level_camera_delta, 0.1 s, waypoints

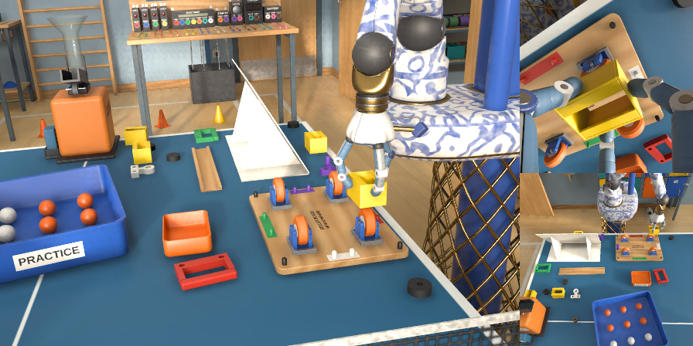R 194 419 964, -1 100 -1, -76 -1 -65, 55, tips 0 -36 146, 28 16 146, -32 19 146. Base. Camera 566, -2 37 93, 100 5 0

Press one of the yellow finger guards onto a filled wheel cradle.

R503511509501501499485t500520493i477487490m524483490 B500500500
